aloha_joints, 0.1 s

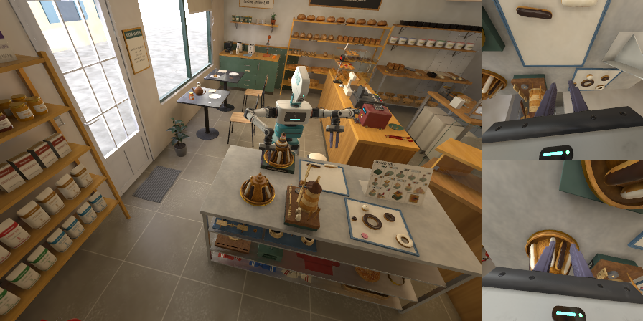R joints 115 48 -116 82 -89 68 -136, 625 -347 145, 40 -8 -92, 19 98 0, 39. L joints 117 45 -92 100 -98 78 -129, 593 198 299, 63 -7 -78, 10 100 0, 31. Torso joints 372. Base. Camera 1853 -672 1202, -77 8 -64, 6 100 5
[2.043, 0.790, -1.604, 1.739, -1.709, 1.365, -2.259, 0.24, 2.000, 0.838, -2.025, 1.434, -1.560, 1.182, -2.366, 0.30, 0.372, 0.000, 0.000, 0.000]

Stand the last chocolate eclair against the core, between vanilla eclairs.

[2.044, 0.789, -1.604, 1.739, -1.708, 1.365, -2.259, 0.24, 2.014, 0.687, -1.962, 1.258, -1.318, 1.466, -2.415, 0.30, 0.372, 0.000, 0.000, 0.000]
